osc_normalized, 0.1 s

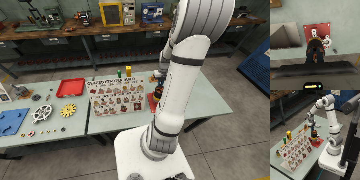R 411 -175 208, -13 2 -99, -13 -99 0, 11. Base. Head -15 53. Camera -5 131 782, 58 -15 -80, -26 -97 0

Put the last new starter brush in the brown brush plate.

[-0.001, 0.000, 0.002, 0.000, 0.000, 0.000, 0.19, 0.000, 0.000, 0.000, 0.000, 0.000]
